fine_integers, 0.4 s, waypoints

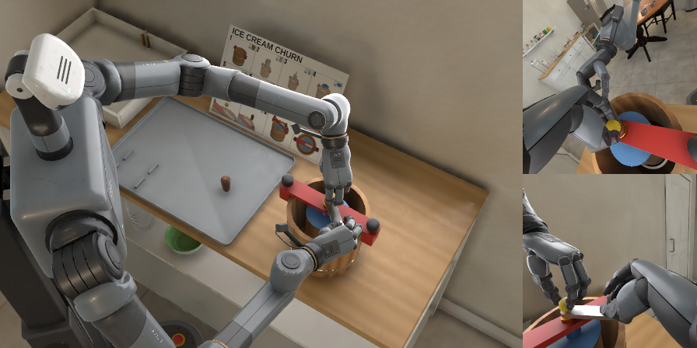R 621 -43 250, 39 71 -59, 91 -21 35, 13, tips 17 32 124, 25 62 125, 6 62 125, -13 40 67. L 619 47 257, 1 2 -100, 8 100 2, 18, tips 17 -30 123, 25 -65 125, 6 -64 124, -13 -41 59. Base. Camera 260 -834 1572, 13 59 -79, 97 -23 -2
62084,-4252,24985,-18717,-17765,-12508,1332,1705,3182,12403,2483,6162,12462,560,6165,12472,-1310,4029,6689,61869,4689,25674,1178,31324,319,1798,1724,-3001,12328,2512,-6483,12483,560,-6415,12428,-1331,-4058,5866,0,0,0

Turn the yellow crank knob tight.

62195,-4327,24919,-18712,-17756,-12500,1223,1695,3288,12419,2477,6202,12454,560,6076,12381,-1310,4026,6619,61851,4673,25421,5348,31044,286,1999,1723,-2899,12328,2512,-6583,12483,560,-6513,12426,-1331,-4055,6027,-1,0,-6
